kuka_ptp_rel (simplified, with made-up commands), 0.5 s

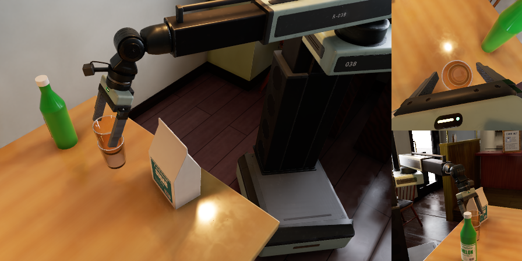R joints 75 231 4 -65 -12, 283 -826 147, 17 -39 -91, -90 -43 1, 110. Torso joints 777. Camera 943 -648 770, -71 8 -70, 11 99 0

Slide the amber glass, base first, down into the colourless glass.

PTP_REL {A1 0.95, A2 -57.1, A3 0.44, A4 -0.04, A5 -1.05}
